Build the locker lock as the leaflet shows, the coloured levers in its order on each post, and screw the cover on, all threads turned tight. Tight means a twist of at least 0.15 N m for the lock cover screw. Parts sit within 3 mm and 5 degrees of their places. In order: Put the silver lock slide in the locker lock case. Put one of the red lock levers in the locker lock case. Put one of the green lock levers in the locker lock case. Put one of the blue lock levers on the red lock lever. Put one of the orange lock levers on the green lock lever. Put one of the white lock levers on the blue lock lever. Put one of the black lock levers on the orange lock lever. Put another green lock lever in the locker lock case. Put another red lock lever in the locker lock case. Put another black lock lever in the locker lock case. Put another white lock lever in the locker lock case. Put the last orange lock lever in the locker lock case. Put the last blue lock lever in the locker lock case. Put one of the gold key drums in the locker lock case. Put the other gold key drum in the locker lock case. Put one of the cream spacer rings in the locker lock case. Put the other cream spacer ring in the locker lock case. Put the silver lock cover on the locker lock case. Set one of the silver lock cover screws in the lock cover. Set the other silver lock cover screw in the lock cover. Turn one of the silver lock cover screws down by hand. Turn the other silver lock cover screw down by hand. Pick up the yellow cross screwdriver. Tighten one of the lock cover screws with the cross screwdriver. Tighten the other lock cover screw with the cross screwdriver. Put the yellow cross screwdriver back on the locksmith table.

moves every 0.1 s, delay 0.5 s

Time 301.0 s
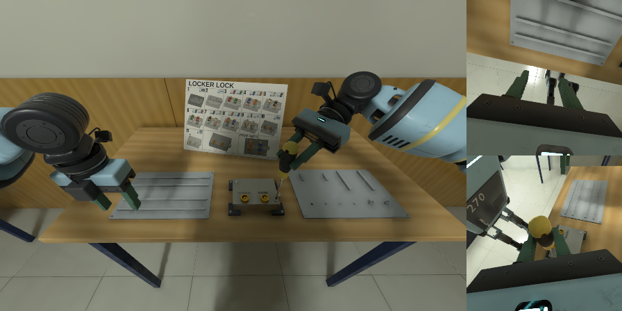C540 R532562318428557460451500587033e617546280 L437583302500600500600500499060e370539264 E500540

R500501500
R500502500500501500500
R500502501500508500500
R500502501500515500500
R500503501501518500500
R499503502500519499500
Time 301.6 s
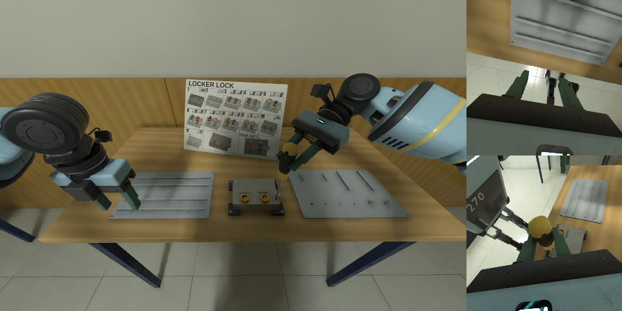C540 R532563318428557460451500587033e617546280 L437583302500600500600500499060e370539264 E500540

R499503502500519499500
R500503502500519499500
R500503502500519499500
R500503502500519499500
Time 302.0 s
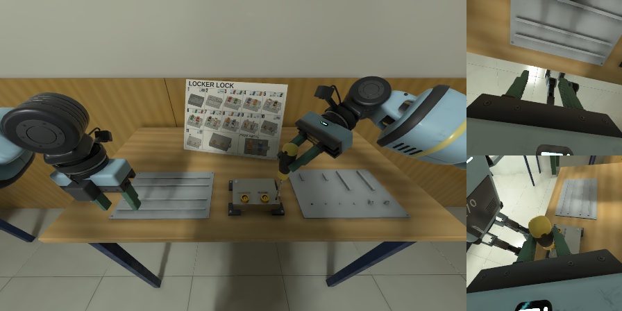C540 R532563318423556471464500593033e621547277 L437583302500600500600500499060e370539264 E500540

R500503502500519499500
R501503502500519499500
R501503502500519499500
R501503502499519499500
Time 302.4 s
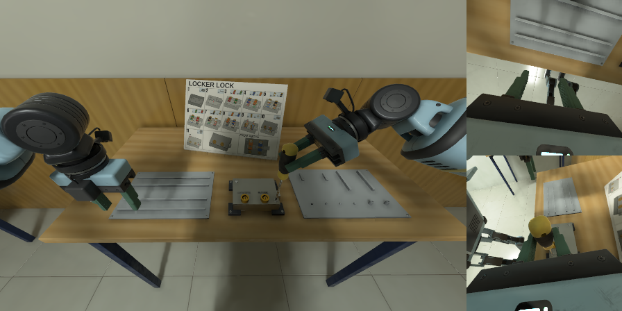C540 R532563319418556494493500600033e629547269 L437583302500600500600500499060e370539264 E500540

R501504502499519499500
R501504502499519499500
R501503501499519499500
R501503501499519499500
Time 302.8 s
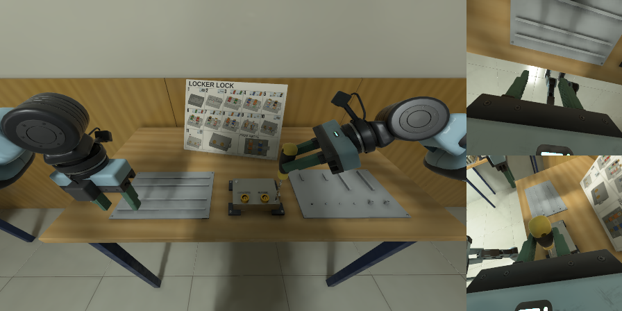C540 R532563320419556518521500598033e634545262 L437583302500600500600500499060e370539264 E500540

R501503501499519499500
R501503501499519499500
R502503501499519499500
R502504502499520500500
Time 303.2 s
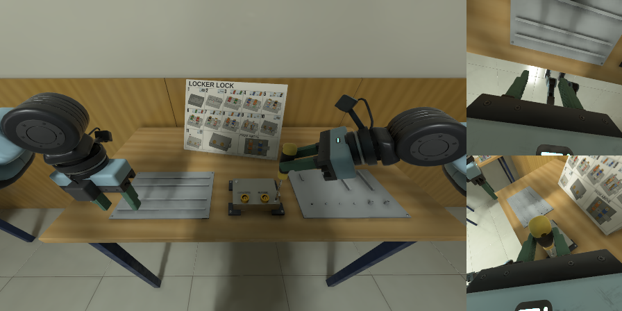C540 R532563320427556539548500588033e636542257 L437583302500600500600500499060e370539264 E500540

R502504502499520500500
R502504502499520500500
R502503502499520500500
R502503501499520500500
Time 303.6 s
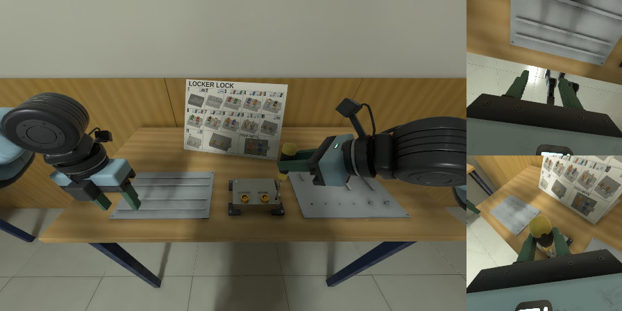C540 R533563321443556560572499569033e635540259 L437583302500600500600500499060e370539264 E500540

R502503501499520500500
R502503501499520500500
R502503501499516500500
R502503501499511501500
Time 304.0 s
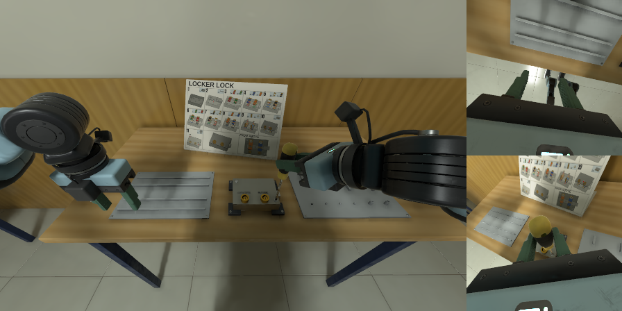C540 R533563321460556572587500549033e631539265 L437583302500600500600500499060e370539264 E500540

R502503501499509501500
R501503500499508500500
R501504500499508500500
R501504501499508500500
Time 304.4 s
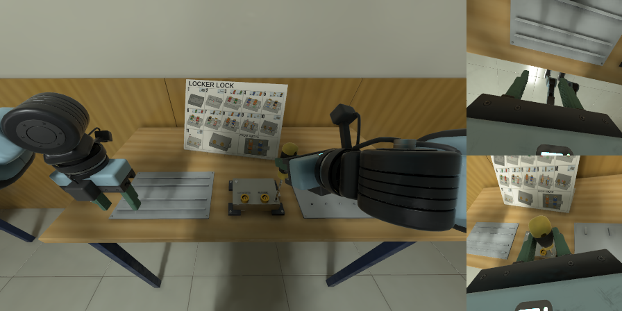C540 R534563321480557580597499524033e622538275 L437583302500600500600500499060e370539264 E500540

R501503501499509500500
R500500500500498500500
hold
hold
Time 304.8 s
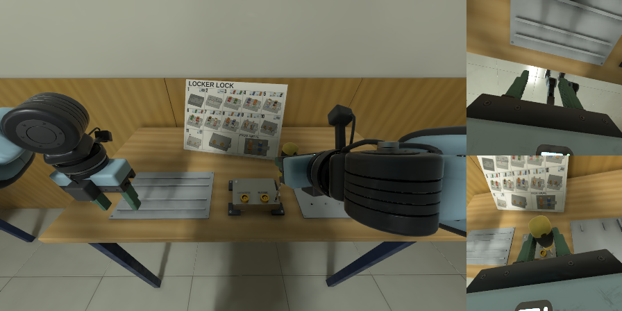C540 R534563321488556582599500514033e618537279 L437583302500600500600500499060e370539264 E500540

hold
hold
R500493500
R499487501
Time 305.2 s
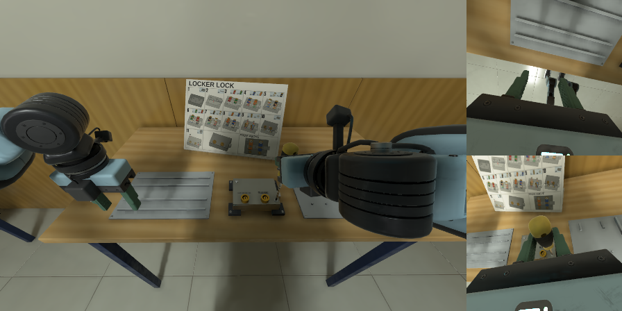C540 R534563321490557582599500513033e616536280 L437583302500600500600500499060e370539264 E500540

R498489501500497500500
R496494502500493500500
R495497503500490500500
R493498504500488500500
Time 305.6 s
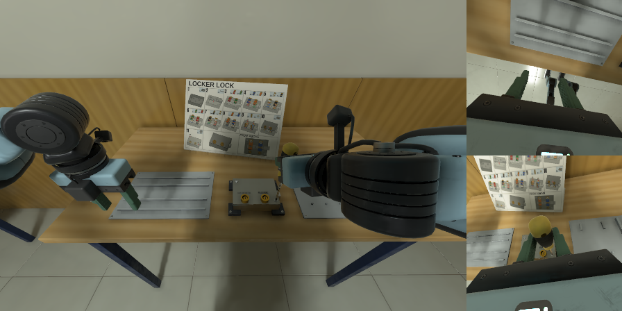C540 R534563321490557582599499513033e616537280 L437583302500600500600500499060e370539264 E500540

R489498506500482500500e515502487
R486497508500475500500
R484496508500472500500
R484497507500471500500
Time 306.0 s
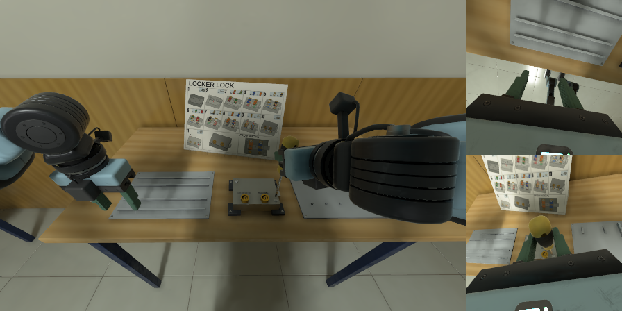C540 R533559322484557581598499520033e618535279 L437583302500600500600500499060e370539264 E500540

R484498507500471500500
R484498508500471501500
R484498508500472501500
R484499508500473501500
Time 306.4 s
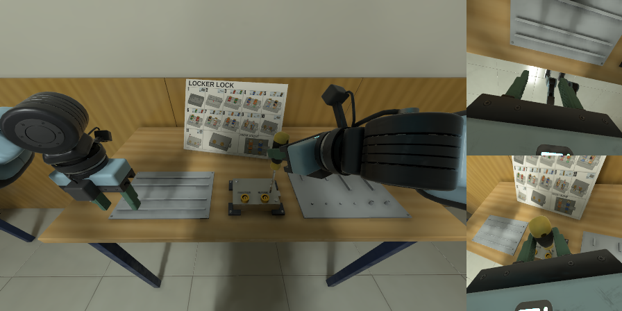C540 R528558325461557572588499548033e623537273 L437583302500600500600500499060e370539264 E500540

R484499507501472500500
R485500507501472500500
R485500507500472500500
R485501507500471501500e468512525
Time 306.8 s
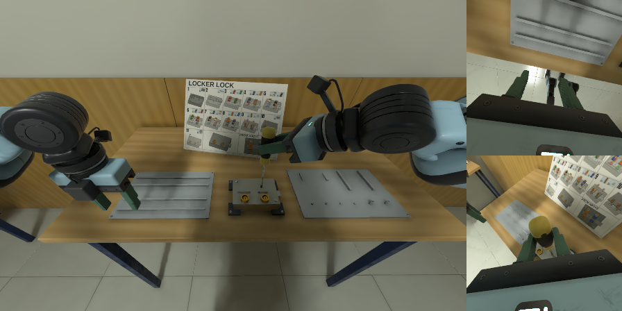C540 R521557328434557549559500580033e626539271 L437583302500600500600500499060e370539264 E500540

R485502507501471501500e464509525
R485503508501472500500e457506526
R485504508500472500500e450503526
R486502508500473500500e447498522
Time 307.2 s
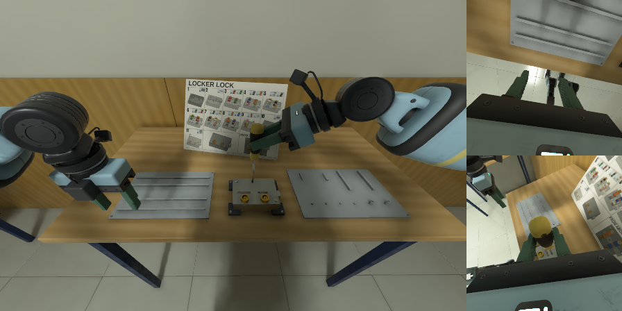C540 R514557332420557518522500598033e620544277 L437583302500600500600500499060e370539264 E500540

R490502506500479500500e455495516
R493501504500486500500
R497501502501493500500
hold
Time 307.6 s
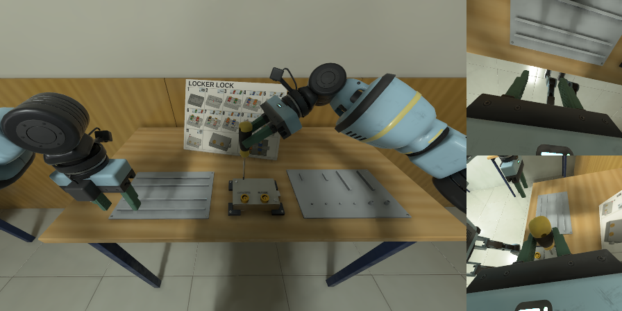C540 R507558335419556482478500598033e604549289 L437583302500600500600500499060e370539264 E500540

R501500500500500500500
hold
hold
hold
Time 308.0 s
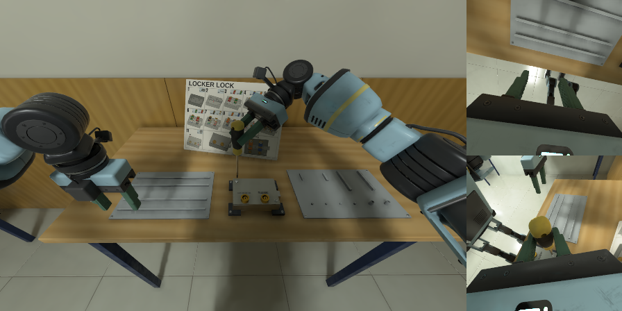C540 R503559337427556460452500587033e585547296 L437583302500600500600500499060e370539264 E500540

hold
R500504500
R500507499
R500507499
R500505499
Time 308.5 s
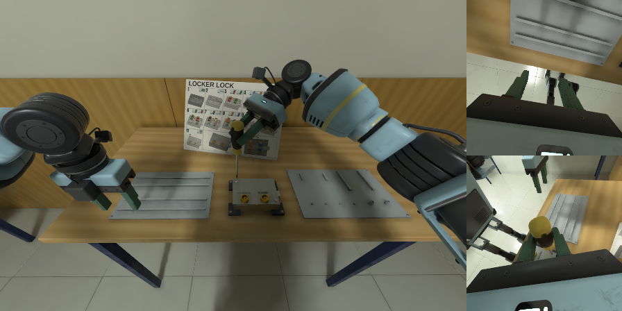C540 R504559337428556459451500587033e583547297 L437583302500600500600500499060e370539264 E500540

R499504500
R499504500
hold
hold
hold
